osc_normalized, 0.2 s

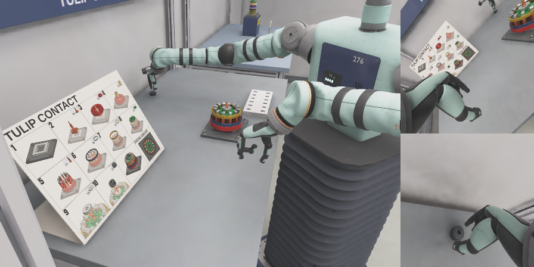R 436 -736 34, 0 0 -100, 0 -100 0, 25, tips 13 13 105, 13 65 105, 5 36 62. L 442 53 138, 0 0 -100, -70 71 0, 25, tips 13 -13 104, 13 -66 106, 5 -36 62. Base. Camera 832 524 563, -39 -76 -51, -89 46 1

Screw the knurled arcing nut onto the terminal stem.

[0.012, -0.016, -0.063, 0.000, 0.000, 0.000, 0.38, 0.000, 0.000, 0.000, 0.000, 0.000, 0.000, 0.000, 0.000, 0.000, 0.000, 0.000, 0.000, 0.000, 0.000, 0.000, 0.37, 0.000, 0.000, 0.000, 0.000, 0.000, 0.000, 0.000, 0.000, 0.000, 0.000, 0.000, 0.000]
